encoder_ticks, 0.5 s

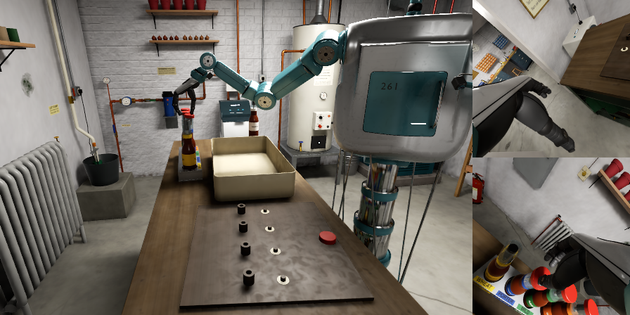R joints -22 45 84 88 38 -88 -3, 119 -776 263, 0 0 -100, 52 -86 0, 31, tips 14 22 125, 26 70 127, 7 66 126. L joints 64 38 -68 125 38 -97 73, 436 130 259, 0 0 -100, -100 0 0, 96, tips 15 12 123, 21 -106 124, 4 -106 125. Torso joints 473. Base. Camera 1066 -167 453, -87 -35 -34, -37 93 -1
1793,2559,3001,3053,2480,1045,2015,31,14,22,125,26,70,127,7,66,126,2781,2483,1279,3475,2481,942,2882,96,15,12,123,21,-106,124,4,-106,125,473,0,0,2048

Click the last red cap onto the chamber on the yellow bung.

1800,2570,2990,3133,2495,974,2056,49,15,13,124,24,80,125,7,80,125,2781,2483,1280,3475,2481,942,2881,96,15,12,123,21,-106,124,4,-106,125,473,0,0,2048
